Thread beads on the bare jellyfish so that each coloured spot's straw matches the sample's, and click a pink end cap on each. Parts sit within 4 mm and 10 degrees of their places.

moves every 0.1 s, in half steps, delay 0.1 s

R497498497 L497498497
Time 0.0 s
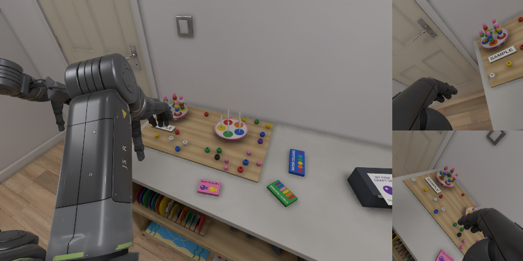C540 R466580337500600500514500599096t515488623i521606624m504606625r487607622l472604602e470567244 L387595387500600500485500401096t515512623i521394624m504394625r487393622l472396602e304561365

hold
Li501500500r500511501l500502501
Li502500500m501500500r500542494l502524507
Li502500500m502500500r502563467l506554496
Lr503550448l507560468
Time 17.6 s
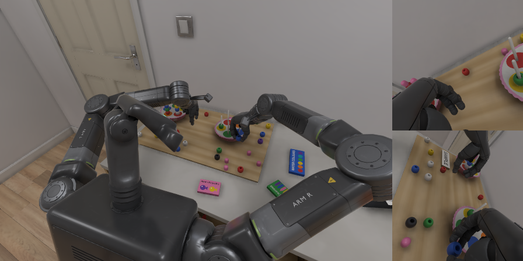C540 R534636399500600500442501581016t515531624i524563625m506562625r491540560l479540555e574578305 L486638431500600500482500402030t514476625i524431626m507431626r490460566l478461559e404601403

R469456577500530500500t501505499m500498499r499501497l500500498e470500567 L397518499500494500500
R470464570501528501500t500504499i500498499m500498499l500501498e470504564 L399518499499496501500
R478480552503520500500r499502499l500501499e479512551 L399524499499496501500
R485492535501514499500t500505499e487514536 L402526499499494501500
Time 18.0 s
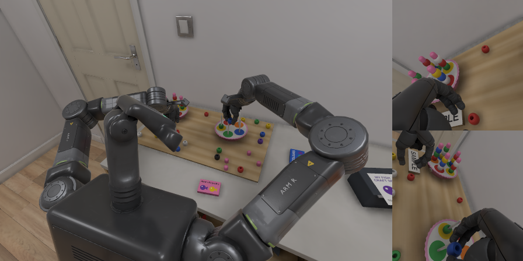C540 R528628415500600500459500591017t515531624i524563625m506562625r490541557l479541552e567578319 L463642431500600501485501401030t514476625i524431626m507431626r490460566l478461560e383604401

R494498516t501506498i499497499 L411528498499494501500
Rt501507498m500497499r500501499 L421526499500496500500
R501498499501500501500i499496499l500501499 L440524498500496500500
Rt501508498i499495499m500496499r500501499 L464520498
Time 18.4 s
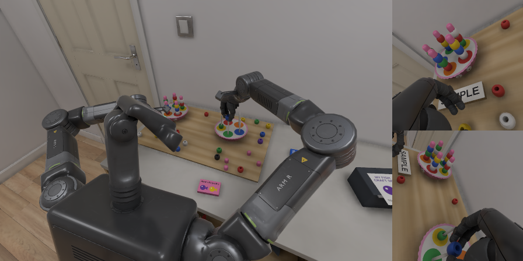C540 R527628419501600500464500593017t515531624i524563625m506562625r490542557l478541552e566579324 L444649431500600500489500401030t514476625i524431626m507431626r490460566l478461560e364610396

Rt501509498 L486512498
L496502499
hold
Rt500507498i499496499
Rt500505499i500497499m500497499
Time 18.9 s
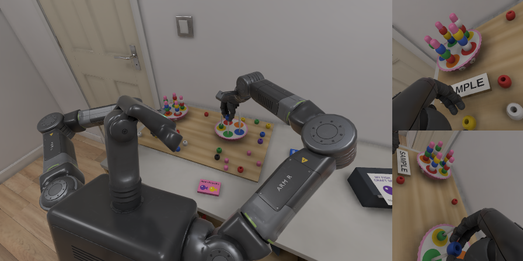C540 R527628419500600500464500593016t515531624i524563625m506562625r490543556l478542551e566580324 L441651431500600500490500400030t514476625i524431626m507431626r490460566l478461560e360612393

hold
R501498496t500504499m500498499l500499501 L503498497
Ri499498500r500500501l501499501
Rt500504499
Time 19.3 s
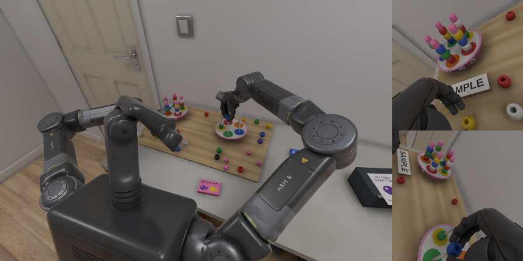C540 R527628419500600500463500593017t515531624i524563625m506562625r490543556l478542552e566579324 L441651431500600500490500400030t514476625i524431626m507431626r490460566l478461560e360612394

Rr500499502l501499501
Rt500503499
Ri500498499m500499499r500499502l500500502
R501502499t500502500m500499500l500500502 L501502499
R503510497t501503500 L501510499
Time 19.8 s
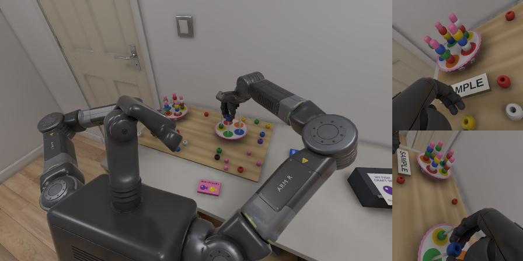C540 R527628419500600500463500593018t515530624i524563625m506562625r490542559l479540553e566579324 L441651431500600500490500400030t514476625i524431626m507431626r490460566l478461560e360612394

R503516497r500500501 L499516499e499500499
R501520499t501504499 L499516499
R500530497t500503499i500499500 L500514497
R500550497e513532509 L500516497
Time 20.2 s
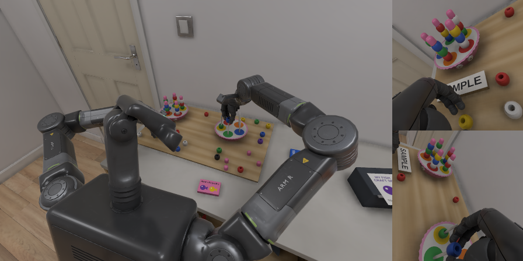C540 R527631419500600500464500593018t515530624i524563625m506563625r490541560l478540555e566580324 L441654431500600500490500400030t514476625i524431626m507431626r490460566l478461560e360612393

R501558499t500502499e518542510 L501510499
R501562499l501500501e513538512 L501504499
R500548497r500500501
R498528496t500504499
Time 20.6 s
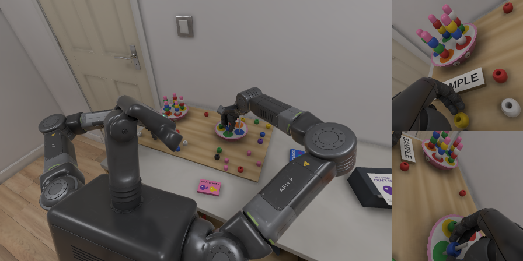C540 R527644419500600500463500593018t515530624i524563625m506562625r490541560l478540555e569587325 L441657431500600500490500400030t514476625i524431626m507431626r490460566l478461560e360613394

R499512499t500505499i499497499m500498499
Rr500500499l500500499
Rr500500498
Rt500505499m500498499l500500498
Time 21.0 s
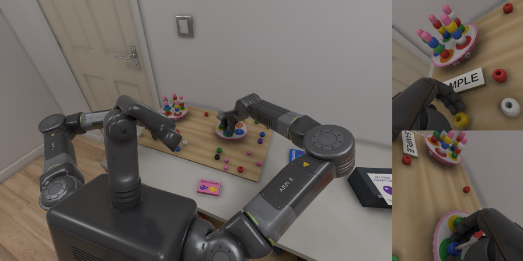C540 R527648418500600500464500593017t515530624i524563625m506562625r490542561l479540555e570589326 L441657431500600500490500400030t514476625i524431626m507431626r490460566l478461560e360613393

R500496497r500500498
Rt501506499
Rt501504499 Lt501494500i500505500m500504500
Rt500501500i500499500m500499500r500500501 L501500499t501494499i499504499m500502499
